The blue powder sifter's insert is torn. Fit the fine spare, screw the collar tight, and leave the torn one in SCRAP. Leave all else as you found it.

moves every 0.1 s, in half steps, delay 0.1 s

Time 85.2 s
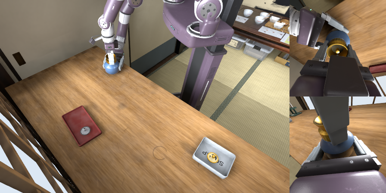C548 R449665456484527405401500517089e485587517 L452655459500600499519499402061e493542452

R505500488502492500490
hold
hold
L503500506502520500500
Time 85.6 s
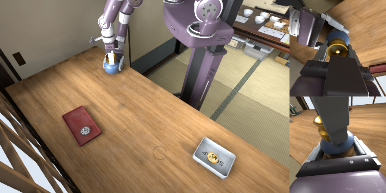C548 R449665456484528405401500517089e484586517 L452655459500600499519499402061e493542452

L503502506502532500500
L503502506502530500500
hold
R507498487500486498500
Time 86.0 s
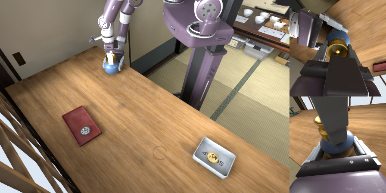C548 R449665456483528405402499517089e485586517 L451655459500600498508498400060e493542452

L505502507
R503498488500492498510 L505502507504508500528
hold
hold
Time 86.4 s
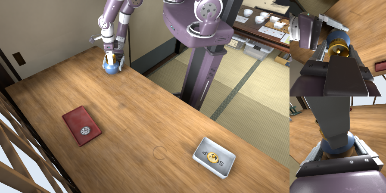C548 R449665454485528405401499515094e484587517 L452655460500600499505499400088e493542452

hold
R504498502 L504492500
R506498523 L504468500
R510496545 L506442497
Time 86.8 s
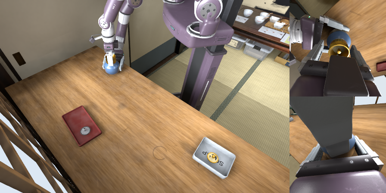C548 R449665456487528405401499514094e484587518 L452653460500600500504500400088e494540452

R514492566 L528422481
R515484578 L554418461
R514466582 L576432443
R513452576 L586452438
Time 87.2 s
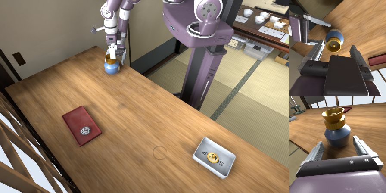C548 R452662472486528405401499514094e484582529 L461637453499600500504500400088e503523447

R509462549 L565472454
R506478525 L535484473
R501486514 L516490483
R501488512 L515492487
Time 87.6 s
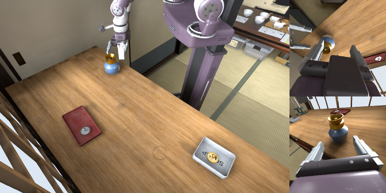C548 R453656480487528405401499514094e484576535 L470633446500600500504500400088e509516442

R503486512 L519492488
R505486513 L521494488498500500500
R505492507 L515496491
hold
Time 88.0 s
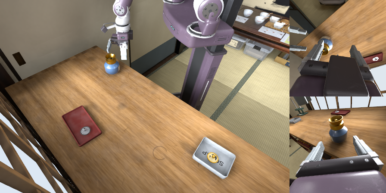C548 R454654483487528405401499514094e484574536 L474631444500600499504499400088e511515441

hold
L502498500
R502498500
hold
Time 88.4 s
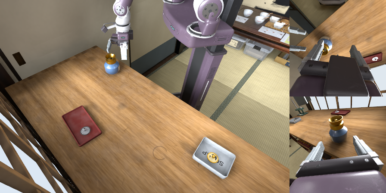C548 R453654483487528405401500514094e484574536 L474631444500600499504499400088e511515441

hold
hold
hold
hold
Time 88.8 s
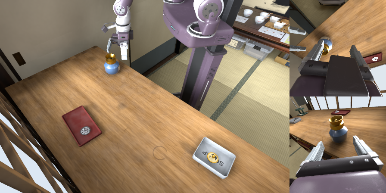C548 R453654483487528405401500514094e484574536 L474631444500600499504499400088e511515441

hold
hold
hold
hold
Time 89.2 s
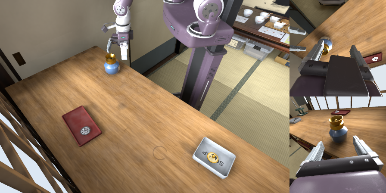C548 R453654483487528405401500514094e484574536 L474631444500600499504499400088e511515441

done
